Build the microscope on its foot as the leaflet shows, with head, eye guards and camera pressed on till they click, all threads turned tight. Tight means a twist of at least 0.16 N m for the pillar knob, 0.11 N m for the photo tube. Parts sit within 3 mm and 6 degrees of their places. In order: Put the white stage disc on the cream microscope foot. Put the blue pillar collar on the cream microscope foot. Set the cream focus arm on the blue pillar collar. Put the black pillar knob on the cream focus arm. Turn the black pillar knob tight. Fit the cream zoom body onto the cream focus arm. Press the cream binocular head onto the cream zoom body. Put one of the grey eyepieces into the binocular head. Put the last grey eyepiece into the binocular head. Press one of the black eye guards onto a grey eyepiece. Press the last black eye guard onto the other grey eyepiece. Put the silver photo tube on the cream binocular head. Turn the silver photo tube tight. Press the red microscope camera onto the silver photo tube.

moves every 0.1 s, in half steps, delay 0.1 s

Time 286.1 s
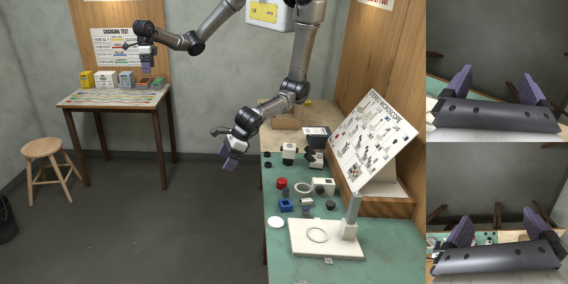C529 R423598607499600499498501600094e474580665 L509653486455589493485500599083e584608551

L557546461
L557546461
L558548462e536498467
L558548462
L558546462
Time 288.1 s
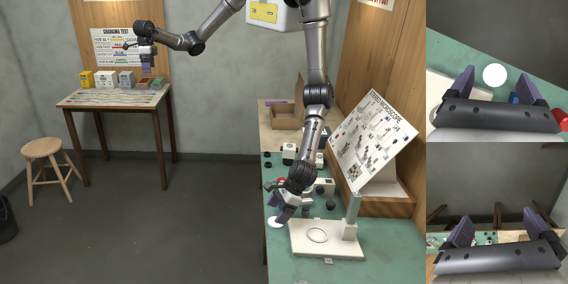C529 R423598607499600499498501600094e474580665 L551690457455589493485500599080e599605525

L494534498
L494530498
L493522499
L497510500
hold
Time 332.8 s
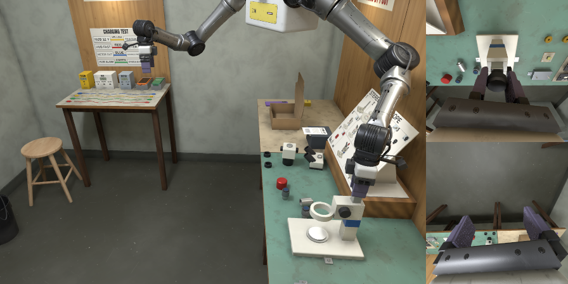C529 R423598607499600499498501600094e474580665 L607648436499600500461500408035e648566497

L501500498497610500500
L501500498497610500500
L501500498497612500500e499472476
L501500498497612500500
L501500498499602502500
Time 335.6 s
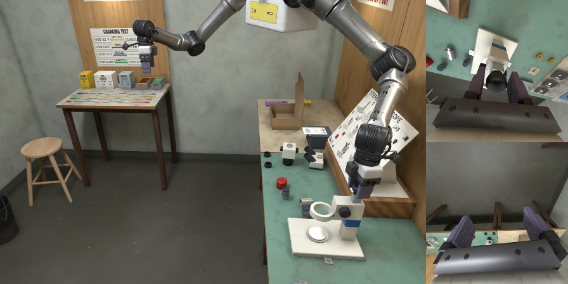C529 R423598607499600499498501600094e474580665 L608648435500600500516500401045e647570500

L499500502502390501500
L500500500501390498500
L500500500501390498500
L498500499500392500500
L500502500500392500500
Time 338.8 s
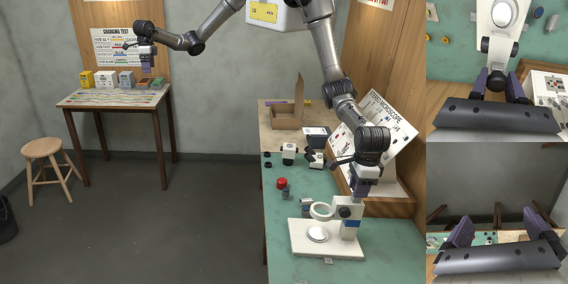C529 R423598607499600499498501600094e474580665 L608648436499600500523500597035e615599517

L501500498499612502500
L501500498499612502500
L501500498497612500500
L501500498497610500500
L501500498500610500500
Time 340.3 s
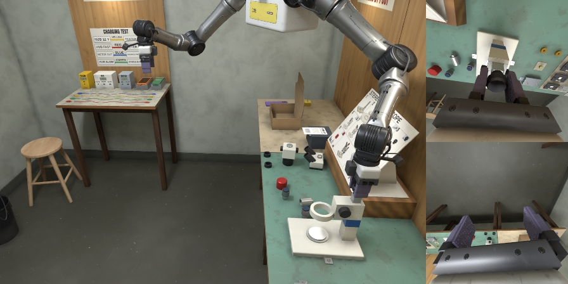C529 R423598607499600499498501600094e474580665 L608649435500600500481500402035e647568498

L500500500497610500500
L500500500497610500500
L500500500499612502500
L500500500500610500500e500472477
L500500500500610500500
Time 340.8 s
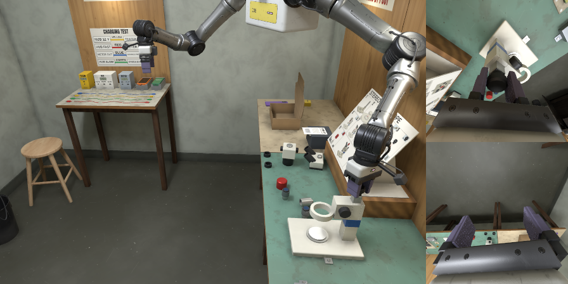C529 R423598607499600499498501600094e474580665 L608649435500600500406500467035e649557490

L500500500499604502500
L502500501500564500500
L502500501500522500500
hold
hold
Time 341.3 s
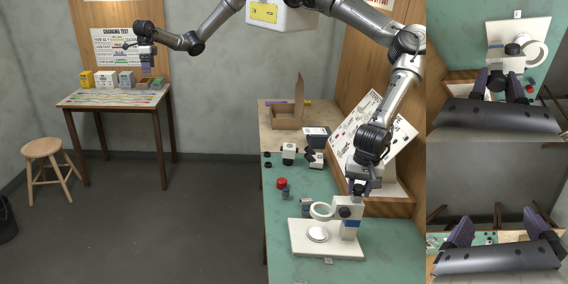C529 R423597607499600499498501600094e474580665 L608649435500600500407500535035e648552486

L502500501500500500510
hold
hold
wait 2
L498500499
L498500499500492500500
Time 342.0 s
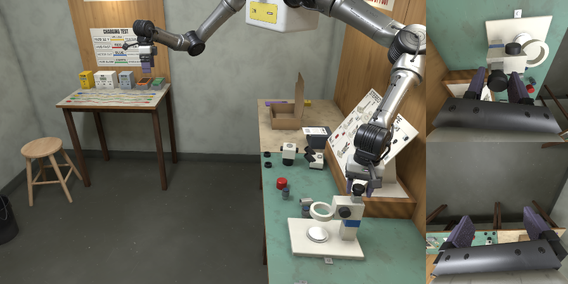C529 R423598607499600499498501600094e474580665 L608649436500600500407500536045e648552486

L500500500500454500500
L500500500500414500500
L500500500500394500500
L498500499500390500500
L500500500500390500500
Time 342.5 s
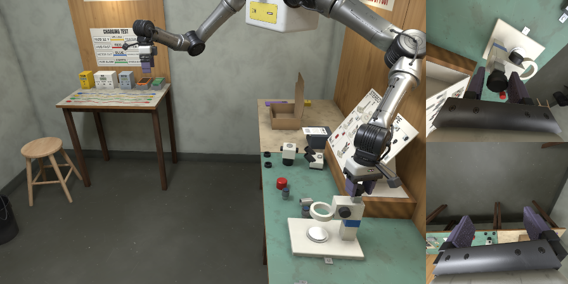C529 R423598607499600499498501600094e474580665 L608649435500600500404500472045e649556489

L500500500500390500500e496540530
L500500500500390500500
L500502500500390500500
L500500500500390500500
L500500500502390501500
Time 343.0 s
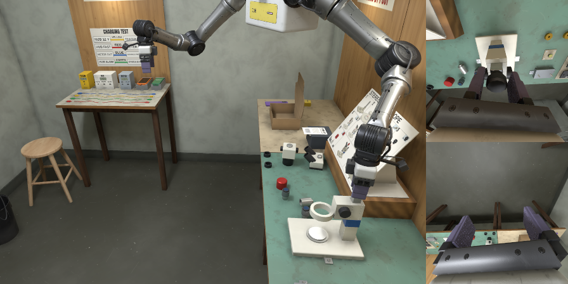C529 R423598607499600499498501600094e474580665 L608649435500600500475500403045e648566497

L500500500502390501500
L500502500500390500500
L500502500501390498500
L497500500500390500500
L498498499500390500500e468546531
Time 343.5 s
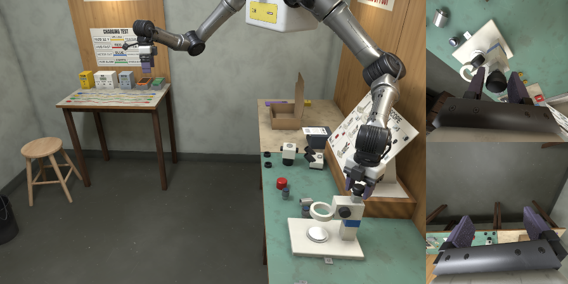C529 R423598607499600499498501600094e474580665 L608649435500600500570500429045e644577504

L500500500500390500500
L500502500500390500500
L500500500500390500500
L500500500502390501500
L500500500502390501500
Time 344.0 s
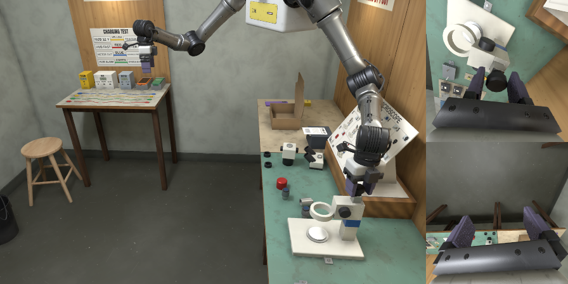C529 R423598607499600499498501600094e474580665 L608649435499600500597501525045e634588512

L500500500501390498500
L500500500501390498500
L498500499500392500500
L498500499500392500500
L500500500501390498500
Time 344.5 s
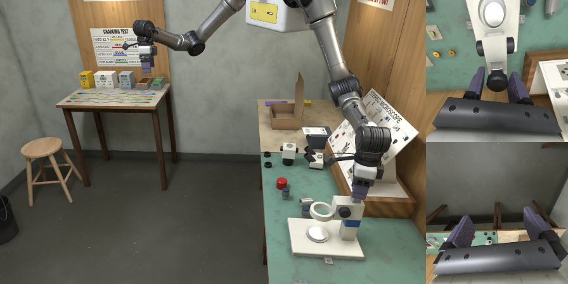C529 R423598607499600499498501600094e474580665 L608649435499600500529500596045e619597516

L500500500501398498500
L500500500500436500500
hold
hold
hold
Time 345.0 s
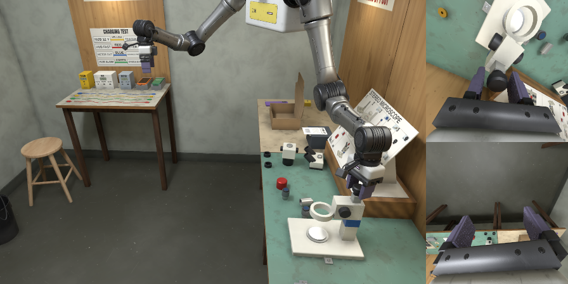C529 R423598607499600499498501600094e474580665 L608649435499600500470500595045e606601517

hold
L500500500
L500500500500500500487
hold
hold
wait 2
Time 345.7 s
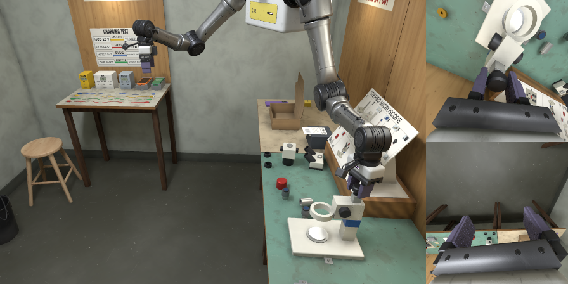C529 R423598607499600499498501600094e474580665 L608649436499600500470499595035e607601517

hold
L500500497498524499495
L500500497498568499500
L501500498498602499500e567480497
L501500498498612499500
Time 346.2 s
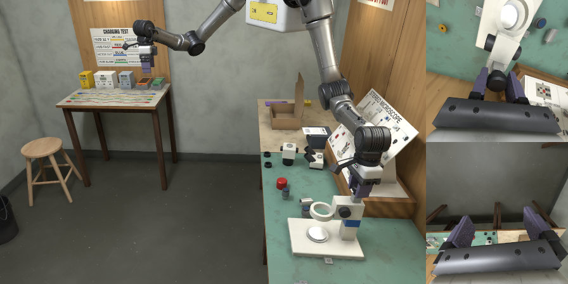C529 R423598607499600499498501600094e474580665 L608649436499600500502500600035e610600517

L501500498498612499500
L498500499497612500500
L500500500499614502500
L500500500499614502500
L500500500499612502500
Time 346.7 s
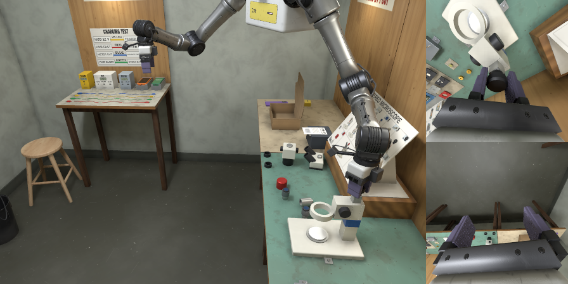C529 R423598607499600499498501600094e474580665 L608649435500600500588500547035e628593514

L500500500499612502500
L500502500499612502500
L500502500499612502500
L500502500500612500500
L502502501500612500500
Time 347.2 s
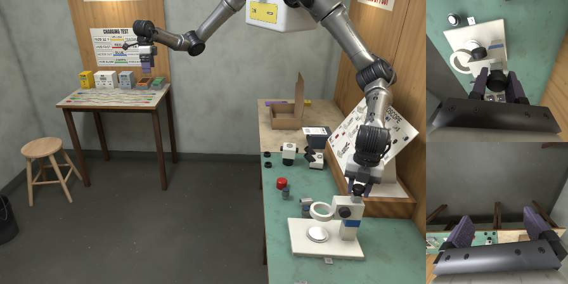C529 R423598607499600499498501600094e474580665 L608649435500600500585500447035e640582508

L502502501500612500500
L503502500500612500500
L503502500500610500500
L503502500498612499500
L503502500498612499500
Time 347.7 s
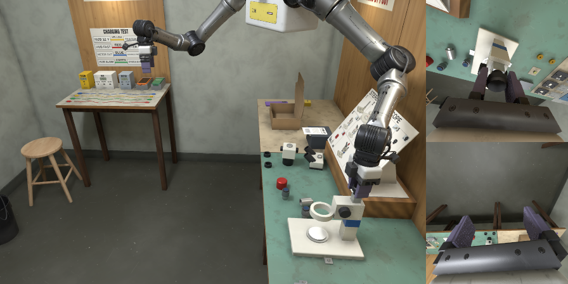C529 R423598607499600499498501600094e474580665 L608649435499600500496500400035e647570500

L503502500500612500500
L501502498499612502500
L501502498497612500500
L501502498497612500500
L501502498497612500500e499472479
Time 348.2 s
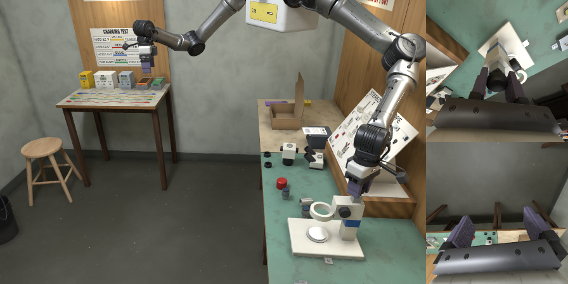C529 R423598607499600499498501600094e474580665 L608649436500600500411500454035e649559491

L501502498499598502500
L501502498500574500500
L502500501500552500500
L502500501500542500500
L503500500500532500500
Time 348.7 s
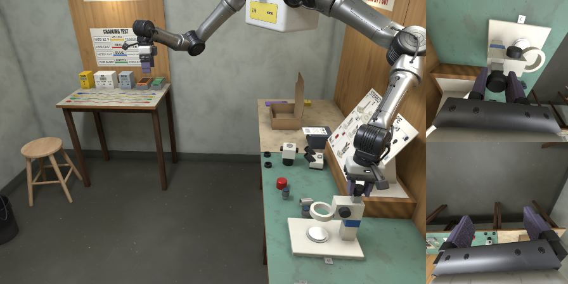C529 R423598607499600499498501600094e474580665 L608649436499600500402499521035e648553487

L501500498499522502500
L500500500500514500500
L502500501
hold
hold
L502500501500504500514
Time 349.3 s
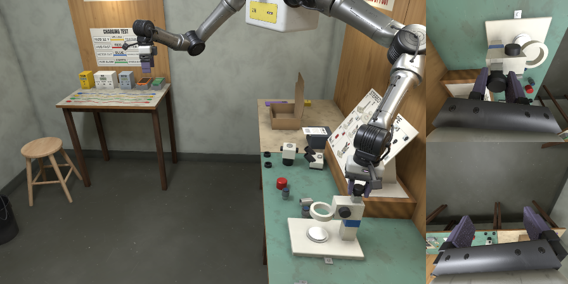C529 R423597607499600499498501600094e474580665 L608649435499600500406499534035e648552485

hold
hold
hold
hold
hold
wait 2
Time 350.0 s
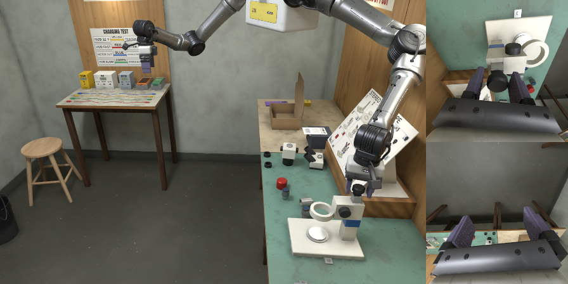C529 R423598607499600499498501600094e474580665 L608649436499600500407499536049e648552486

L500472500
L498448506500500500540
L493454541500500500540e535472520
L486476578500500500540e545506553
L487494587500498500540e538520558
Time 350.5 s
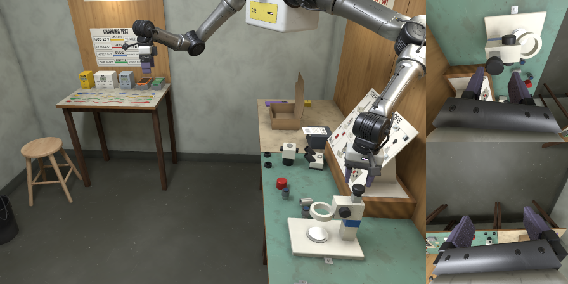C529 R423598607499600499498501600094e474580665 L607641441500600500407500536049e652547487

L490498564500498500540e526522548
L494498531500500500538e512516527
L497500510
hold
hold
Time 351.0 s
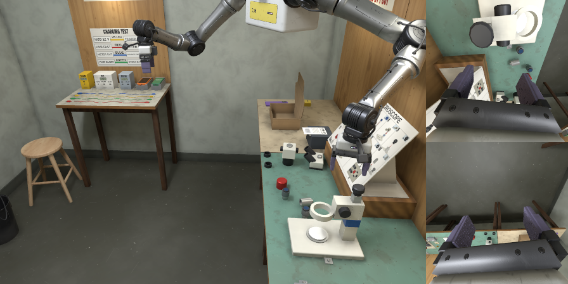C529 R423598607499600499498501600094e474580665 L605640453500600500406500535088e659551497

hold
hold
L499502502
L499506507501500498500
L502514517501500496500
L505524529499498492500
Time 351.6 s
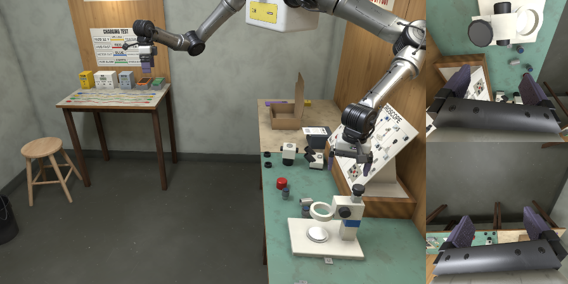C529 R423598607499600499498501600094e474580665 L605641454501600500406500535094e658551497

L505532542500498487500
L505538552501498486500
L503544561500498484500e492518504
L504548572498498483500e490520503
L502546578495500483500e489524507
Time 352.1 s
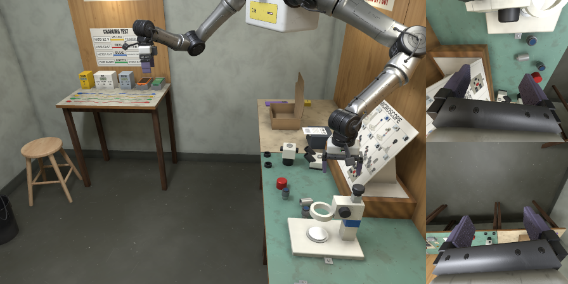C529 R423598607499600499498501600094e474580665 L606651467513599500407513534094e657555499

L500546587492500484500e488528508
L498542590490500484500e485530509
L491538592486502489500e485530509
L487532594485502493500e485530509
L484526594484502498500e484530510
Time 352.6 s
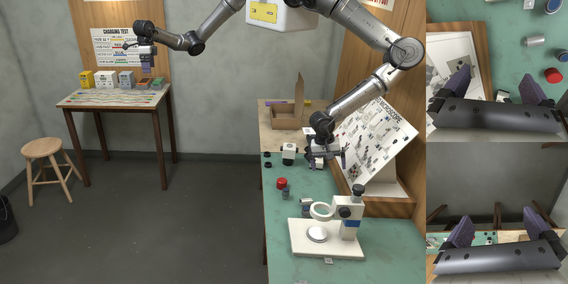C529 R423598607499600499498501600094e474580665 L605663491526596490410528532094e654563501

L478518592483502505500e484528510
L474512591483502509500e483526509
L472504590483502515500e484526508
L471498584485502519500e484524508
L472492580487500520500e484522508
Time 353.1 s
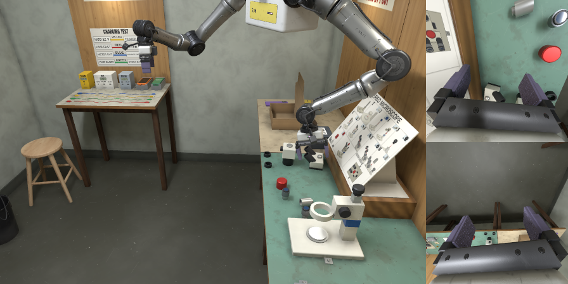C529 R423598607499600499498501600094e474580665 L599666516519595474408526529094e649570504

L470488576490500523500e484520508
L473486570493500522500e485518506
L477484561495498522500e488516503
L480482551497498520500e490512503
L485484542498498519500e492510501
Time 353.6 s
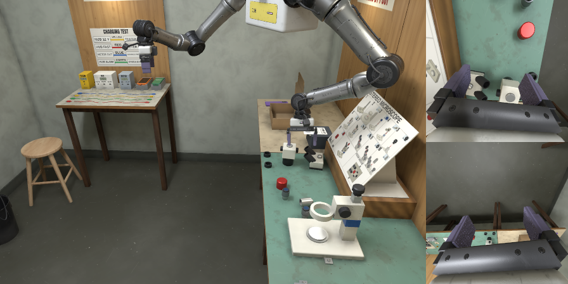C529 R423598607499600499498501600094e474580665 L592662535499594466404509527094e645576506

L488488531499498514500e493506502
L491492521501498508500e496504502
L496494512501500506500e497502500
hold
hold
